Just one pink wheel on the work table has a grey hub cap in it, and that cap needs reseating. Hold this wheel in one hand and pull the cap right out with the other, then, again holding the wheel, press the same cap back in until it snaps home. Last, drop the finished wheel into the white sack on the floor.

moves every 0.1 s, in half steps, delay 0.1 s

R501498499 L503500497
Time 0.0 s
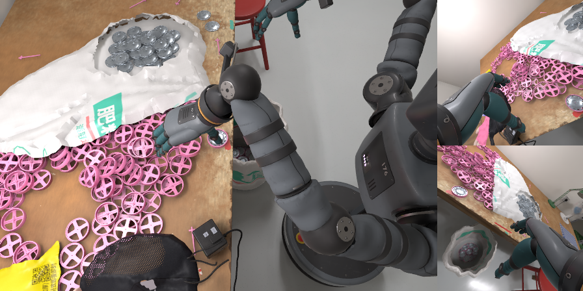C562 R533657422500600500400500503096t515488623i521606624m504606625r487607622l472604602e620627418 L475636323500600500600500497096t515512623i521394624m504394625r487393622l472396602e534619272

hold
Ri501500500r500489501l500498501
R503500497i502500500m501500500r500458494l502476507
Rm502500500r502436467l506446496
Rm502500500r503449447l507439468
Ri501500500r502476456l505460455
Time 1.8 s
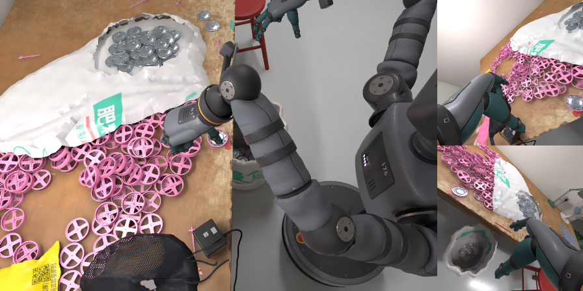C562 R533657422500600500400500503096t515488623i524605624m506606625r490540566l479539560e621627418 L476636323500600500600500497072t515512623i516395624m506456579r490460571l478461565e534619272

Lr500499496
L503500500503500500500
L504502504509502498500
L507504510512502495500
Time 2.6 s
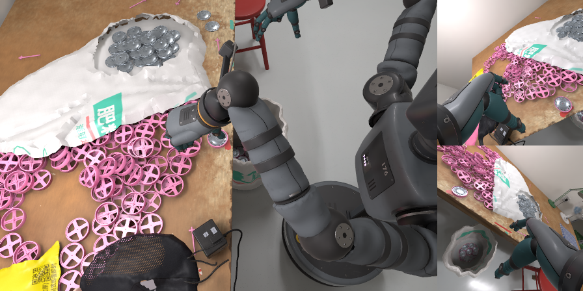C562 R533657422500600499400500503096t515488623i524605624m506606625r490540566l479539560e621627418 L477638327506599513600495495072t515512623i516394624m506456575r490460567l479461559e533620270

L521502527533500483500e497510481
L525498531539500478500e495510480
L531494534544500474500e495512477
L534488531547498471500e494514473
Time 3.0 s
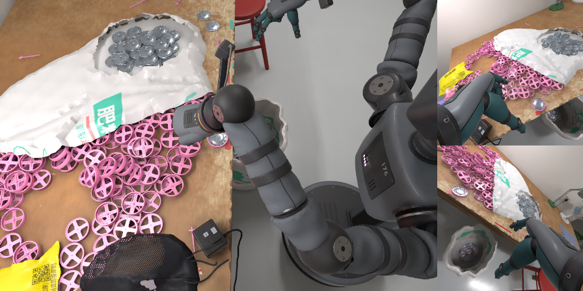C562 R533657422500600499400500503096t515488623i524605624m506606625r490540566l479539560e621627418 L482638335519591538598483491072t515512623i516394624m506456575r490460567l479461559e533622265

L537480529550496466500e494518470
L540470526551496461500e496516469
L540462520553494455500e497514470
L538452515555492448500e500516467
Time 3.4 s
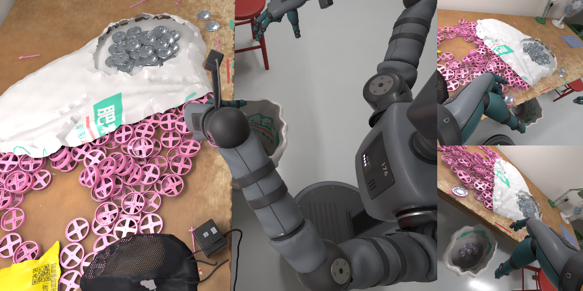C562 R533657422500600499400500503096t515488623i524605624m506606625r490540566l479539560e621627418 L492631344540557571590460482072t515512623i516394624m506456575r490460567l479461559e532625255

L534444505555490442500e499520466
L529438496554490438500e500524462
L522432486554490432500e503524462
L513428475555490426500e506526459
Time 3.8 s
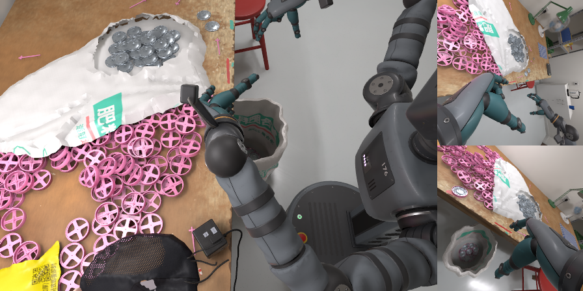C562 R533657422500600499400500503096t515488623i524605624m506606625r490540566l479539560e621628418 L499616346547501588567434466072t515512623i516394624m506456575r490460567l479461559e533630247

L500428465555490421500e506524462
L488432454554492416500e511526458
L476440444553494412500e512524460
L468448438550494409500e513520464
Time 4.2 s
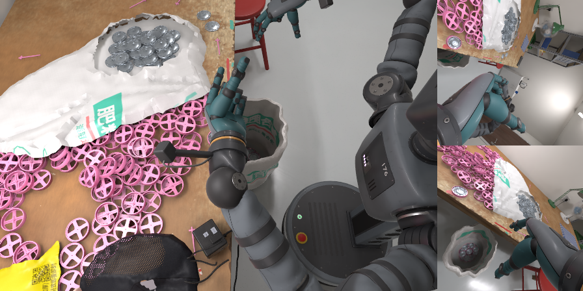C562 R533657422500600499400500503096t515488623i524605624m506606625r490540566l479539560e621627418 L496598337521442579524425438072t515512623i516394624m506456575r490460567l479461559e535635237

L461458433548496408500e516522464
L455470430547500406500e516518467
L453482430546502407500e519516467
L455496433544502406500e518514470
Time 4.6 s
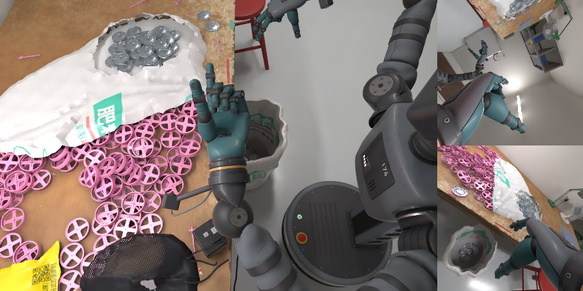C562 R533657422500600499400500503096t515488623i524605624m506606625r490540566l479539560e620628418 L486590323474421556483447417072t515512623i516394624m506456575r490460567l479461559e538638231

L458510438544504406500e520512471
L463520444543506410500e520508474
L468532450540508410500
L478540458538510411500
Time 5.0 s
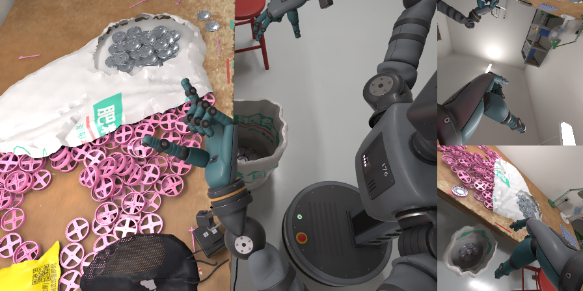C562 R533657422500600499400500503096t515488623i524605624m506606625r490540566l479539560e620628418 L474593309424445533460500408072t515512623i516394624m506456575r490460567l479461559e543640224

L488546465538510414500
L497552473535510417500
L508556479532510419500e521502481
L516556485531510424500e518506484
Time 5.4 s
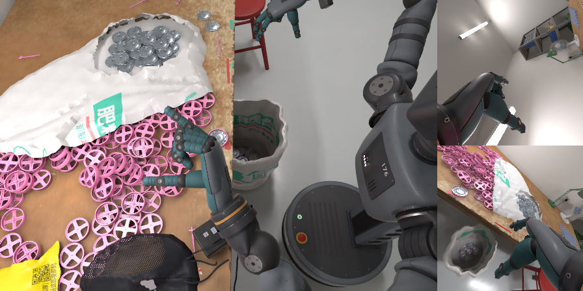C562 R533657422500600499400500503096t515488623i524605624m506606625r490540566l479539560e620628418 L469605301405496531471551419072t515512623i516394624m506456575r490460567l479461559e548640219

L525556491528510426500
L530554494526510430500
L536550498523508433500
L538546500520508439500
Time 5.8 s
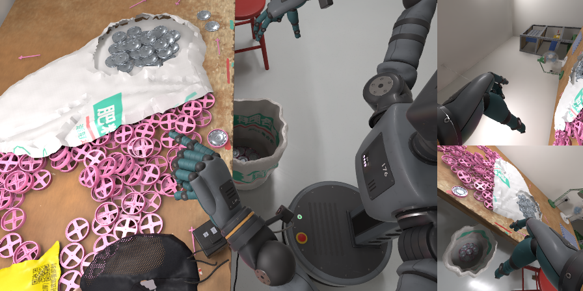C562 R533657422500600500400500503096t515488623i524605624m506606625r490540566l479539560e620628418 L475620299419540542503576435072t515512623i516394624m506456575r490460567l479461559e553642215

L542540502517508444500
L542536502515508448500e515500489
L541532503515508454500e515494492
L538526503512506460500e510500493
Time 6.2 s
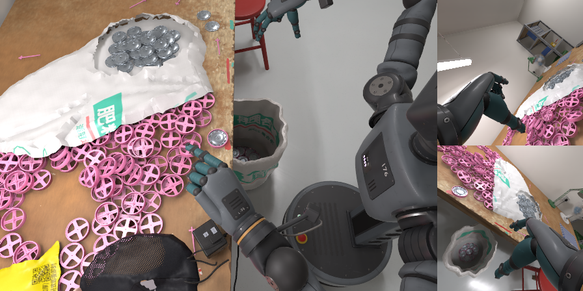C562 R533657422500600499400500503096t515488623i524605624m506606625r490540566l479539560e620628418 L484630300445564554534576444072t515512623i516394624m506456575r490460567l479461559e556642212

L535520500509506465500e506506495
L530516500507506472500e506504495
L525514501504504478500e506498497
L520508501504502483500
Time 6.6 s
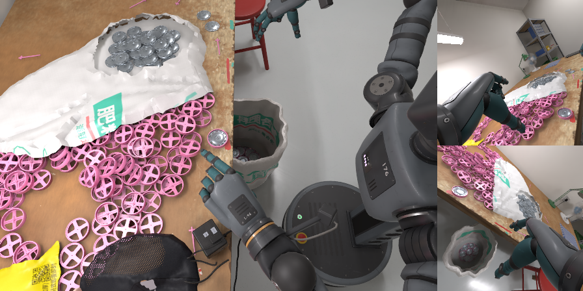C562 R533657422500600499400500503096t515488623i524605624m506606625r490540566l479539560e620627418 L493636301467571562551569448072t515512623i516394624m506456575r490460567l479461559e559643210

L513504499502502490500
hold
hold
hold
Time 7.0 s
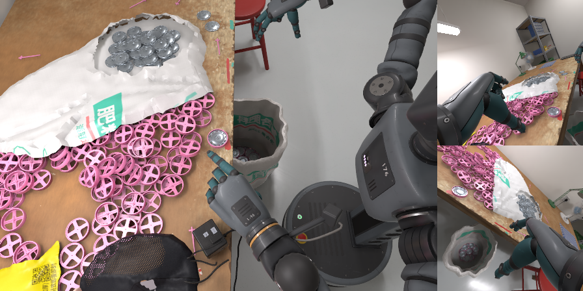C562 R533657422500600500400500503096t515488623i524605624m506606625r490540566l479539560e620628418 L496637302474573563556565449072t515512623i516394624m506456575r490460567l479461559e560643210

hold
hold
L504500499
hold
L503498497
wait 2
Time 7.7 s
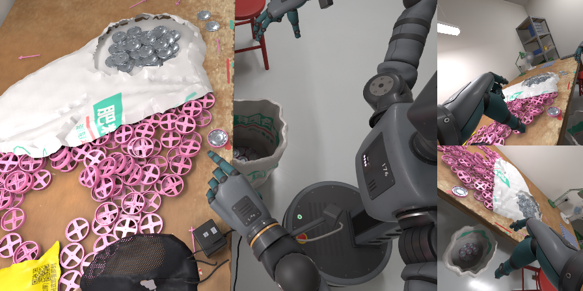C562 R533657422500600500400500503096t515488623i524605624m506606625r490540566l479539560e620628418 L496637302474573563556565448072t515512623i516394624m506456575r490460567l479461559e560643210

R487504480500492500500i500499500 Lt500497501i500502501
R468510456500484500500t500503501i500497501m500497500 Lt500492502i500507502m500500499r500500499
R451516437500476500500t500505501i500496501r500500499l500500499 L501500499501500499500t500498500i500502500
R443520425501470501500t500514504i500491503m500493501r500500497l500500498 L501500499t500495501i500505501
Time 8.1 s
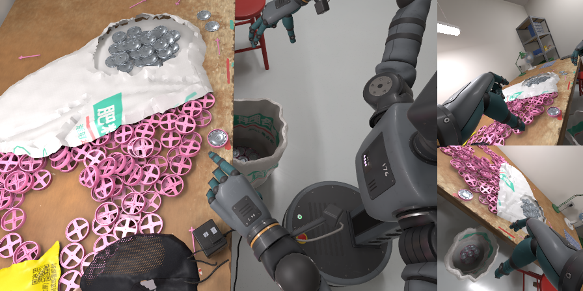C562 R526659414500600500400500491096t515490624i524603625m506604625r490540566l479539560e613629421 L496637302474573563557565449064t515507624i516400625m506456574r490460566l479461559e560643210

R446520428501470501500t500502500i500498500m500497500r500500499l500500499e432514521 Lt500495500i500506500
R452516435500474500500t500499500r500500501l500500501e437500511 Lt500494500i500507500m500500501
R454514437499474501500t500496499i500501499m500501499e442478499 Lt500491500i500509499
R450514432500474503500t500506501m500497500r500501500l501500500e443462487 Lt500494499i499505499
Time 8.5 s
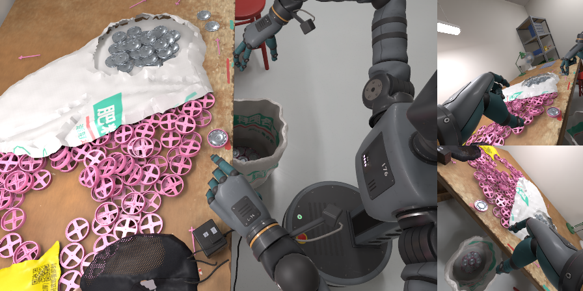C562 R514664399501600500405501470091t515493625i523597627m506601625r490540566l478539560e599628424 L496637302474573563557565449054t515500624i516407625m506456574r490460566l479461559e560643210

R446516428500472503500t500501500i500505498m500498500r500501500e435454478 Li499507493
R440518422499468501500t500501499i500503498m500497500 Lt500495494i500505492
R437520419499468501500t500500499i500503498m500497500 Lt500493489i500506489
R436522418500468503500i501503498 Lt500489484i500504493
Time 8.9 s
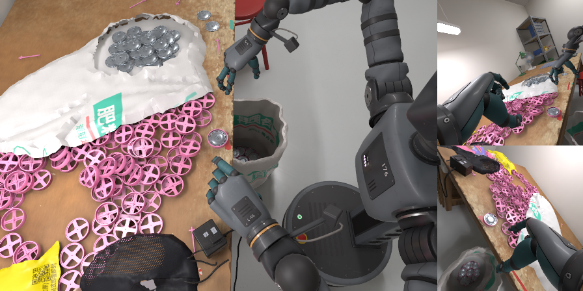C562 R503667384501600500412501452086t515496625i523596627m506598625r490541566l479539559e588620420 L496637301474573563557565449043t516494621i515415618m506456575r490460566l479461559e560643210

R437524419500468503500t500502500i501504498m500497500l500500501 Lt501489487i501506491
R443538425499472501500i501504498 Li502510494
R451552434499480501500t500504501i500507498 Lt500495497i501506496
R464556451500490503500t500517501i500501500m500493500r500500498l500500498 Lt500495499i501508499
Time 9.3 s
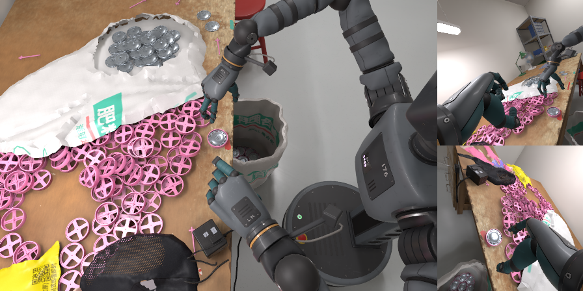C562 R488677365501600500426501433082t515499625i524595627m506595625r490541566l479539560e564618409 L496637301474573563557565449025t516481606i517426608m506456575r490460566l479461559e560643210

R476554468t499500500i500504498m501500500r500499500l500500499e458524487 Lt500496500
R485542481t500496499i500503498m500501500 Li500505500
R492530488i500503498l500500501 Li500503500
R496514493i500503498 Lt500499500
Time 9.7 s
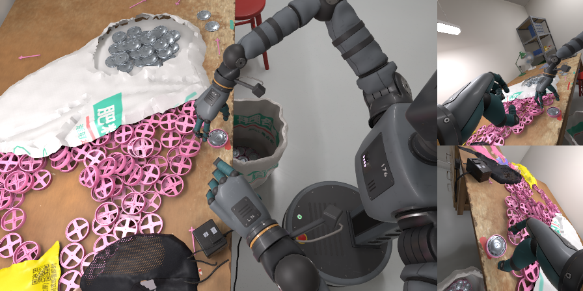C562 R484687360500600500427500432080t515500624i523595627m506594625r490540566l479539559e557622407 L496637301474573563557565449018t516477606i517431607m506456575r490460566l479461559e560643210

Ri501504498 Lt501497500
Ri501504498 Lt501496499i501505499m500500499r500500499l500500499
Rt500511501i500503499m500495500r500501499l501500499 Lt501491497i502510496m500500497r500500497l500500498
Rt500499500i500507498m500501500r500501500l501500500 Lt500499500i500501500m500501500r500500501l500500501
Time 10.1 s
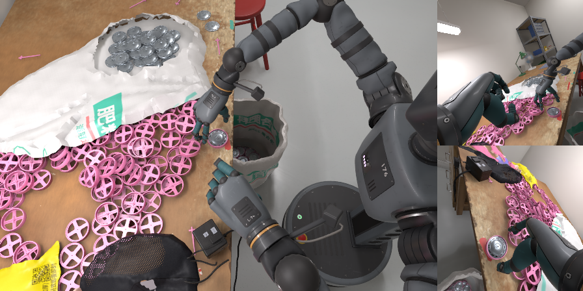C562 R484687360500600500427500432080t515499624i524595627m506594625r490540566l478539559e557622407 L496637301474573564557565449014t517474606i518434607m506456574r490460565l479461559e560643210

Rt500498500i500505498m500501500 Li499496501m500500501r500500501l500500501
R503498500l500500501
hold
hold
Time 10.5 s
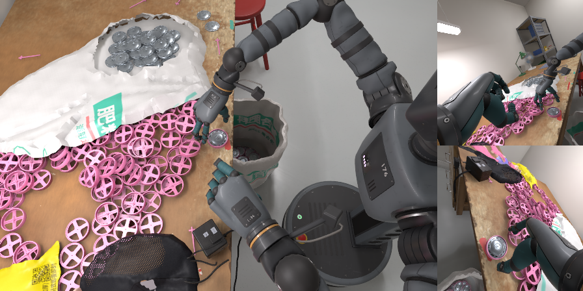C562 R484687360500600500427500432081t515499625i523596627m506594625r490541566l479539560e557622407 L496637301474573564557565449014t517473606i517433607m506456574r490460566l478461559e560643210

R507512493
R512528489t500504500i500506498m500498500
R510534491t501517501i501500500m500492500r500500498l500500498
R507532493t501529499i500493501m500486499r500500497
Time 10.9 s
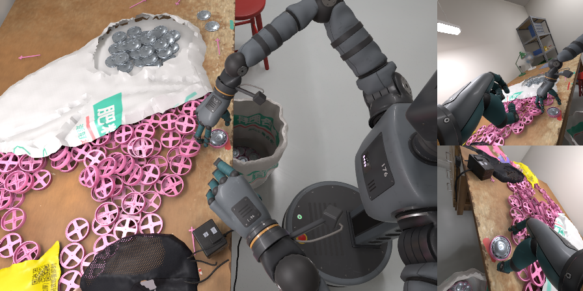C562 R485692358500600500427500432075t515504625i523596627m506592625r490541566l479539560e556623407 L496637301474573564557565449014t517474606i517433607m506456574r490460566l478461559e560643210

R506524495t500495499i501501498m500503500r500499500l501500500
R501514499t499485499i500503497l500500501
R503510500t499477499r500500502
R501504501i500502499
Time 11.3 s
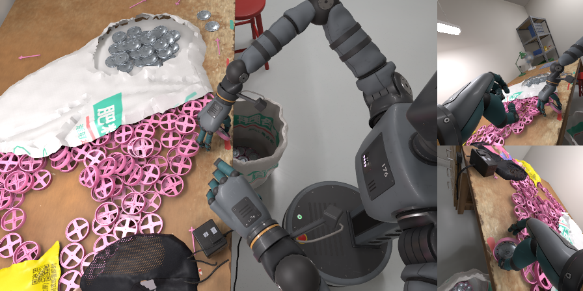C562 R486696358500600501427500432079t515501625i523594625m506594625r490540566l478539559e555623406 L496637301474573564557565449014t517474606i517433607m506456574r490460566l478461559e560643210

Rt500497500
Rt500501500
hold
R503502500t500502500
R503504500
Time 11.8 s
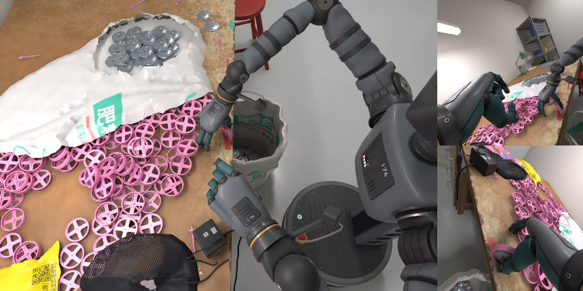C562 R486696358500600500427500432082t515498624i523595626m506595625r490540566l478539559e555624406 L496637301474573564557565449014t517474606i517433607m506456574r490460566l478461559e560643210

R503504500
R503504500
R501504499
R501504499
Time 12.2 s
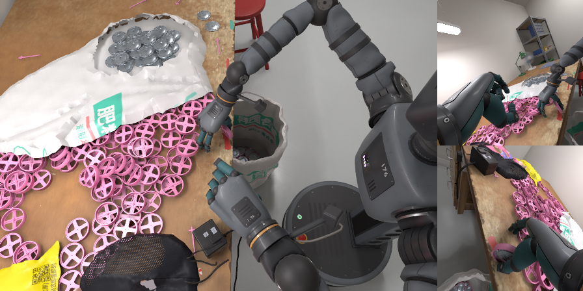C562 R486697358500600500427500432081t515499624i523595626m506594625r490540566l478539559e555624406 L496637301474573564557565449014t517474606i517433607m506456574r490460566l478461559e560643210

R503504500
R503506500
R501508501
R503500500500500500500m501502501
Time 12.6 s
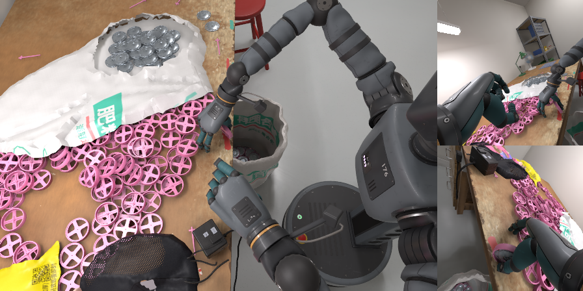C562 R485697358499600500427499432081t515499624i523595626m506594625r490540566l478539559e555624406 L496637301474573564557565449014t517474606i517433607m506456574r490460566l478461559e560643210

hold
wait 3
Rm500502500
R503500500501498499500
R501500501500498497500
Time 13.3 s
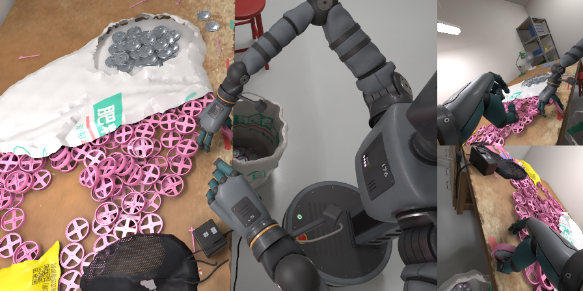C562 R486697358499600500427499432081t515499624i523595626m507595625r490540566l478539559e555624407 L496637301474573564557565449014t517474606i517433607m506456574r490460566l478461559e560643210

R501498501500498497500
hold
hold
Rt500503500i500499500m500498500
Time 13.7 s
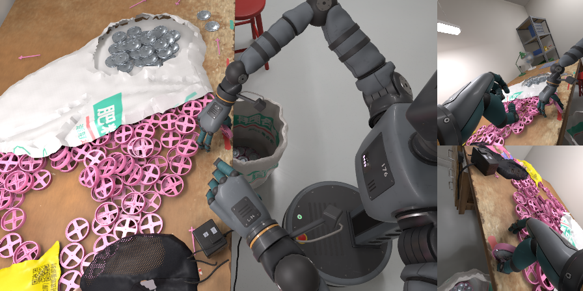C562 R486697358500600500428500431081t515499624i523595626m507596625r490540566l478539559e555625407 L496637301474573564557565449014t517474606i517433607m506456574r490460566l478461559e560643210

Rt500506500i500496500m500495500
hold
Rt500505500i500496500m500495500
Rt500505500i500496500m500495500
Rt500505500m500495500
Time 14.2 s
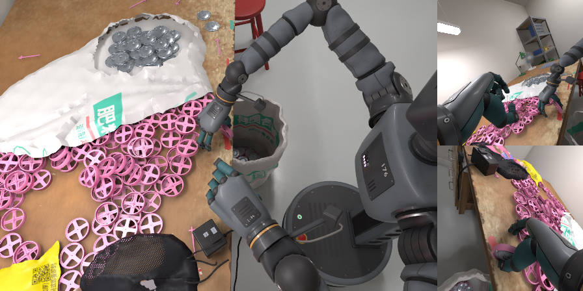C562 R486697358500600500428500431069t515506624i523590626m506590625r490540566l478539559e555625407 L496637301474573564557565449014t517474606i517433607m506456574r490460566l478461559e560643210

Rt500505500i500496500m500495500
Rt500505500i500496500m500495500
Rt500505500i500496500m500495500
Rt500504500i500496500m500495500
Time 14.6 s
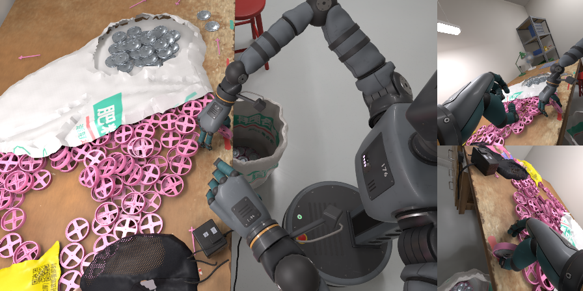C562 R486697358500600500428501431059t515511624i523586626m506585625r490540566l478539559e555625407 L496637301474573564557565449014t517474606i517433607m506456574r490460566l478461559e560643210

Rt500504500i500496500m500495500
Rt500504500i500496500m500495500
Rt500504500i500496500m500495500
Rt500503500i500495500m500495500
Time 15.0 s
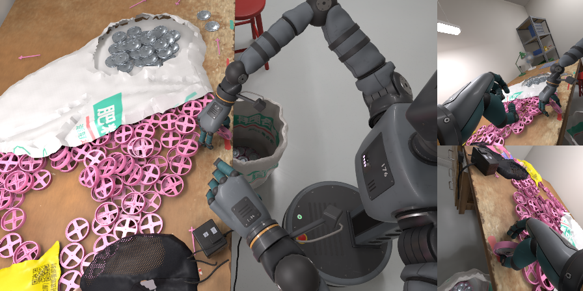C562 R486697358501600500428501431049t515516624i523581626m506578625r490540566l478539559e555625407 L496637301474573564557565449014t517474606i517433607m506456574r490460566l478461559e560643210

Rt500503500i500495500m500495500
Rt500503500i500495500m500495500
Rt500504500i500494500m500495500
Rt500504500i500494500m500495500
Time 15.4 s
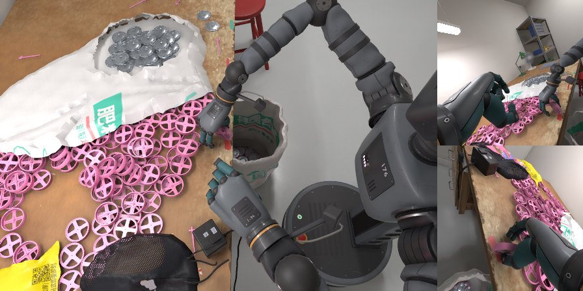C562 R486697358500600500428501431040t515519624i523575626m506572625r490540566l478539559e555625407 L496637301474573564557565449014t517474606i517433607m506456574r490460566l478461559e560643210

R503500500t500504500i500494500m500495500
Rt500504500i500494500m500495500
Rt500504500i500494500m500495500
Rt500504500i500494500m500495500
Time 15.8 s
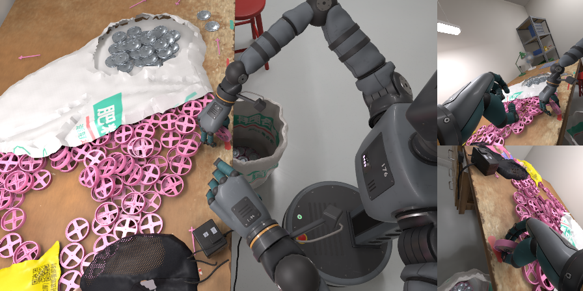C562 R486697358500600500428500431028t515523624i523568626m506566625r490540566l478539559e555625407 L496637301474573564557565449014t517474606i517433607m506456574r490460566l478461559e560643210

Rt500505500i500494500m500495500
Rt500505500i500493500m500495500
Rt500505500i500493500m500495500
Rt500505500i500493499m500495500
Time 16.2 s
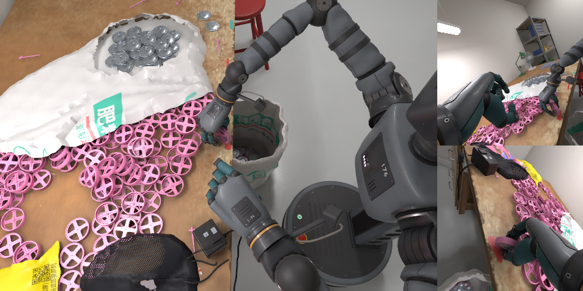C562 R486697358500600500428500431016t515529624i524560626m506560626r490540566l478539559e555625407 L496637301474573564557565449014t517474606i517433607m506456574r490460566l478461559e560643210

Rt500505500i500493499m500495500
Rt500505500i500493500m500494500
Rt500501500m500497500
Rt501514495i499495497m499494496r500500499l501500499
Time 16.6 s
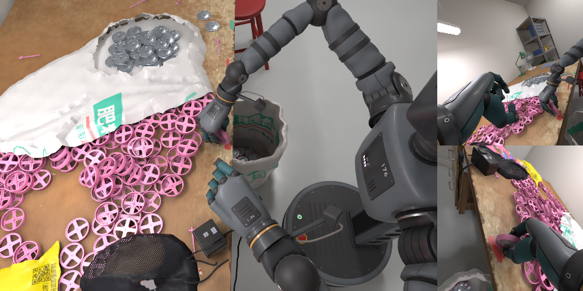C562 R486697358500600500428500431006t515533625i524553626m506555626r490540566l478539559e555625407 L496637301474573564557565449014t517474606i517433607m506456574r490460566l478461559e560643210

Rt503528488i497489493m499488492r500500497l501500497
Rt504537481i496486491m498483489
Rt504534483r500500497
Ri495483491r500500497l501500498
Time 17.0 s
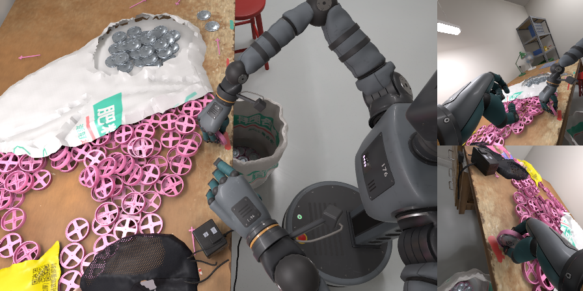C562 R486697358500600500428500431000t516538623i523551624m508553624r490540563l479539557e555625407 L496637301474573564557565449014t517474606i517433607m506456574r490460566l478461559e560643210

Rt503532483m497483490l501501498
Rr500500497l500501498
Ri495484492r500500497l500500498
R503500500501500499500
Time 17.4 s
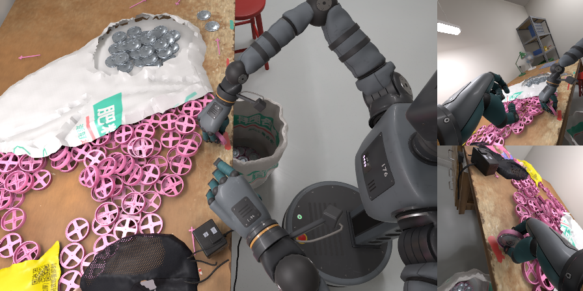C562 R486697358500600500428500431000t515538623i524551624m506553624r490540560l479540554e555625407 L496637301474573564557565449014t517474606i517433607m506456574r490460566l478461559e560643210

R507498505504500496500r500501497l500501498
R511496509509502492500
R515496511512500486500
R518496511513500485500i496483491r499501499l500501499
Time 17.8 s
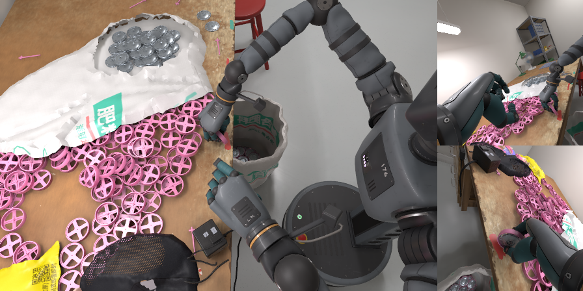C562 R487696359505600505427507432000t515538623i523551624m506553624r490541557l479541552e555623406 L496637301474573564557565449014t517474606i517433607m506456574r490460566l478461559e560643210

R518500508513500485500
R514502506513500488500t503525489i497487494m499487493r500501499
R507500505507500493500t501509497i499496498m500495498r501500500
Rt500499500i500501500m500501500l500499501
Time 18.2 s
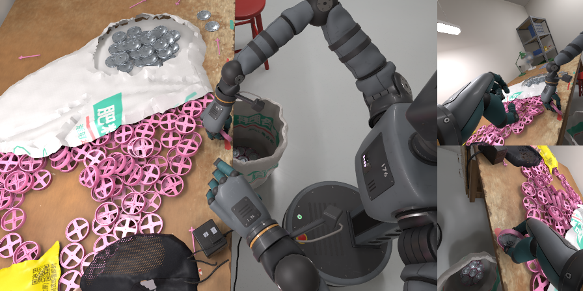C562 R491697362516598515429522433000t515538623i523551625m505553624r490542556l478542551e553620402 L496637301474573564557565449014t517474606i517433607m506456574r490460566l478461559e560643210

R503500500t500499500i500501500
Rt500499500i500502500m500502500
Rt500499500i500502500m500502500
Rt500495500i500508500m500507500r500499502l501500501
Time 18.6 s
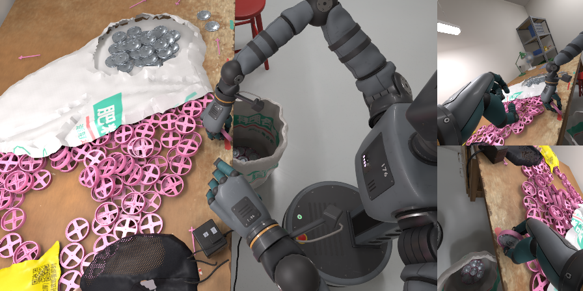C562 R491697362516598515429522433004t515535624i523553625m506555625r491542557l478541552e553620402 L496637301474573564557565449014t517474606i517433607m506456574r490460566l478461559e560643210

Rt500488500i501514500m500513500r500498503l500500503
Rt500483501i501518501m500517501r499499506l500499503
Rt500482501i501520501m501518501r499499504l500499503
Rt500482501i501525501m501521501l500500503
